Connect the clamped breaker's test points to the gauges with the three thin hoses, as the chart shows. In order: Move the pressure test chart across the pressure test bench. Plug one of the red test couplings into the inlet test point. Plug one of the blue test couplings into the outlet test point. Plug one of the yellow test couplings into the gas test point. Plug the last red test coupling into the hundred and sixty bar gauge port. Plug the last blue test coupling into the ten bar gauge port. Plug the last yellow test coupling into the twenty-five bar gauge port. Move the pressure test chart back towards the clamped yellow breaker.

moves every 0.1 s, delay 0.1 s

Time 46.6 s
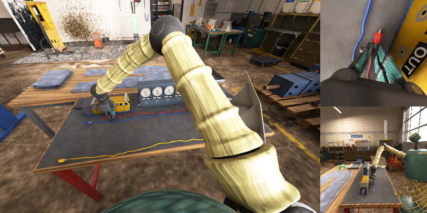C541 R415649394498599514485486598019e508520356 E480541

hold
hold
R500501499500500500495
R499500498500500500481
hold
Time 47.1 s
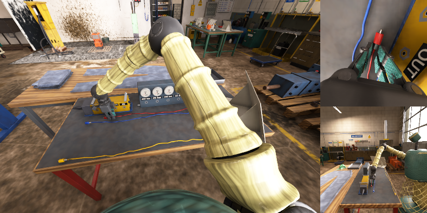C541 R415650394498599514485486598017e507520356 E480541

hold
R500499500
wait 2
R500497499
R501488498
R502477496e510488497
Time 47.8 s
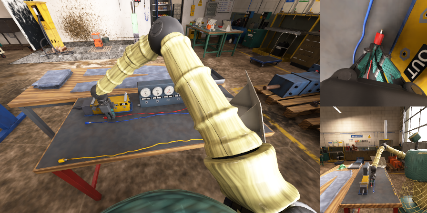C541 R415650394498599514485486598008e507520356 E480541

R505472494
R509475492499502500500
R510482492499509500500
R511489493498515500500
R512493493498518499500
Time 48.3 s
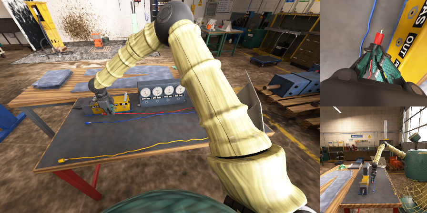C541 R418638391498599514489486598008e512510352 E480541

R513494493498518500500
R513495492498518500500e504490495
R514497492498519500500
R514498493498518500500
R514498492498518501500
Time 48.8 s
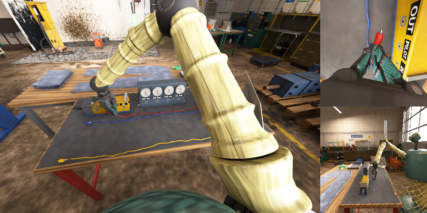C541 R426635387503599511526489596008e514504348 E480541

R514497492498518501500
R514497492498518501500
R514498492499518500500
R514497492499518500500e504490493
R514497492498519501500
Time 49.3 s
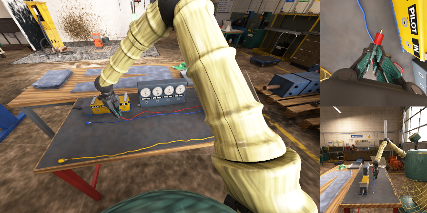C541 R433634382504600507557492582008e515497343 E480541

R515498493498519502500
R515499495499518501500
R513499496499518501500
R512502501499518501500
R510505507499518502500
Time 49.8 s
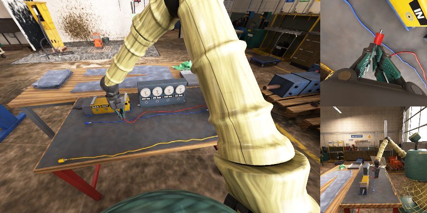C541 R440633379503600503580495559008e518492340 E480541

R506507512499518502500
R502507514500518501500e496505504
R499506513500517501500e494506503
R498505512500516502500
R498503507500510501500
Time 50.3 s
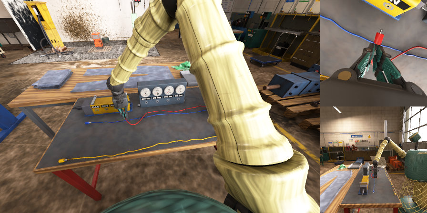C541 R444636385501600501597499525008e517493341 E480541

hold
hold
hold
hold
R496502506
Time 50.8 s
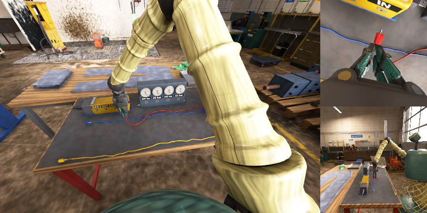C541 R443637387500600501599499517008e515494341 E480541

R492505511
R491507512
R492505512
R495502510
R497501509
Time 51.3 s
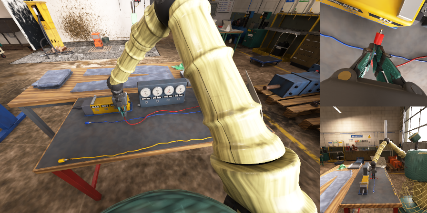C541 R440639392501600501599499517008e513498343 E480541

R498500509
R499499508
R499499506
hold
hold
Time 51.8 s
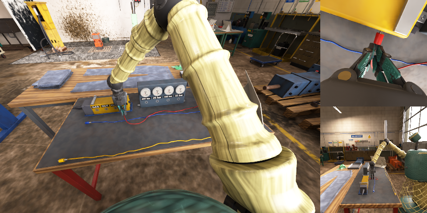C541 R439640395501600500599499517008e512501345 E480541

R499499505
R499499507
R498499511
R498499514
R498499511502500501500
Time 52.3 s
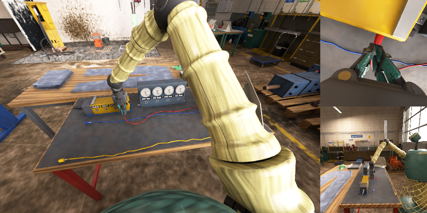C541 R439639397501600499599499517008e512501346 E480541

hold
R499500509
hold
R499500508
R499500506
R500500503
R500499500
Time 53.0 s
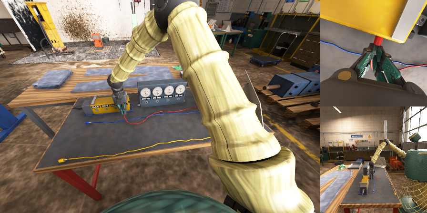C541 R439639397500600500599500517008e512502347 E480541

R501499497e501497498
hold
hold
R501499499500501500518
R500497499
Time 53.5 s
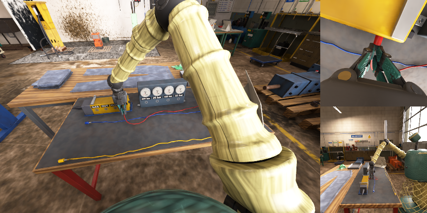C541 R439639397500600501599500517008e513501346 E480541

R500489497500500500500
R498481495
R493479493500496500500
R488482492500492500503
R483490493500488500500
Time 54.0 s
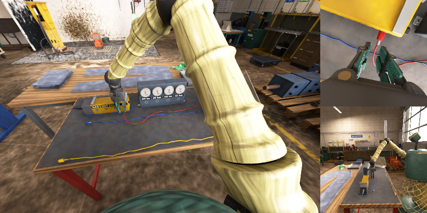C541 R438633395500600501598500519026e514497343 E480541

R481495494501484500500
R480498494501482500500
R479499494500483500504e496510507
R479500494500483500500e496511508
R480500495501483500500
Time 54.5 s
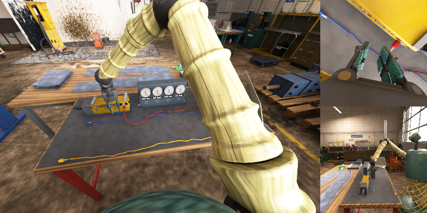C541 R427629391499600502589500547033e512499344 E480541

R480500494501483501500
R480499495500482501503
R480499495500483500500
R480500495500483500500
R479500494501483501500
